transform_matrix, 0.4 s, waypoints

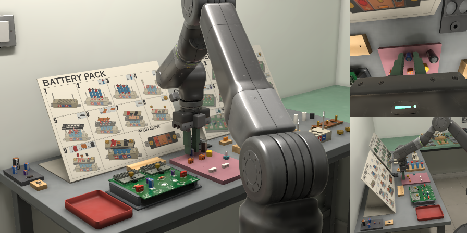R 552 -404 21, 0 0 -100, -20 -98 0, 20. Base. Camera -312 769 529, 60 -76 -27, -79 -62 -1
matrix: 0.979 -0.204 -0.001 0.552 -0.204 -0.979 0.000 -0.404 -0.001 0.000 -1.000 0.021; gripper: 0.020
base: 0.000 0.000 0.000

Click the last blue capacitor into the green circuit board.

matrix: 0.978 -0.206 0.003 0.552 -0.206 -0.978 0.004 -0.404 0.003 -0.005 -1.000 0.017
